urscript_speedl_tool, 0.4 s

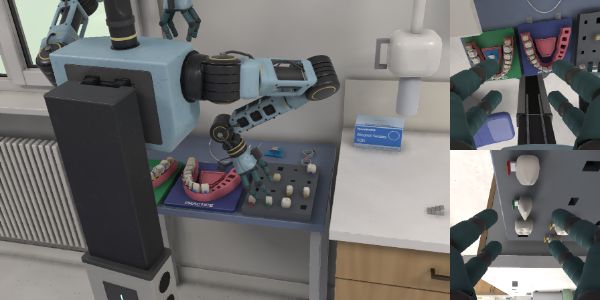R 49 823 1181, 48 87 -11, 22 0 98, 50, tips 19 -33 131, 19 33 131, -19 33 131, -19 -33 131. L -169 432 1471, 0 100 0, 92 0 -40, 50, tips 19 33 131, 19 -33 131, -19 -33 131, -19 33 131. Base. Camera 913, -4 50 86, 100 8 0

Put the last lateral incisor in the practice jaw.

speedl(in_tool([-0.023, -0.003, 0.023, 0.02, -0.02, 0.05]), a=5) # right
rq_move(140) # right
set_thumb([0.000, 0.000, 0.000]) # right
set_index([0.000, 0.000, 0.000]) # right
set_middle([0.000, 0.000, 0.000]) # right
set_ring([0.000, 0.000, 0.000]) # right
speedl(in_tool([0.000, 0.001, 0.000, 0.00, 0.00, 0.00]), a=5) # left
rq_move(140) # left
set_thumb([0.000, 0.000, 0.000]) # left
set_index([0.000, 0.000, 0.000]) # left
set_middle([0.000, 0.000, 0.000]) # left
set_ring([0.000, 0.000, 0.000]) # left
set_base([0.000, 0.000, 0.000])
